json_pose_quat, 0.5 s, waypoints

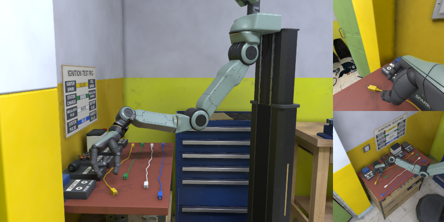R 788 219 59, -7 59 -80, 99 15 3, 23, tips 19 27 148, 20 85 150, 8 52 90, -13 48 80. Base. Camera 900 1191 413, -33 -94 -14, -94 33 0
{"arm": {"position": [0.788, 0.219, 0.059], "rotation": [0.230, -0.614, -0.724, -0.214], "gripper": 0.023, "thumb": [0.019, 0.027, 0.148], "index": [0.020, 0.085, 0.150], "middle": [0.008, 0.052, 0.090], "ring": [-0.013, 0.048, 0.080]}, "base": [0.000, 0.000, 0.000]}

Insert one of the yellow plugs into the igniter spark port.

{"arm": {"position": [0.775, 0.273, 0.017], "rotation": [0.269, -0.616, -0.701, -0.236], "gripper": 0.022, "thumb": [0.019, 0.028, 0.149], "ring": [-0.013, 0.049, 0.079]}}
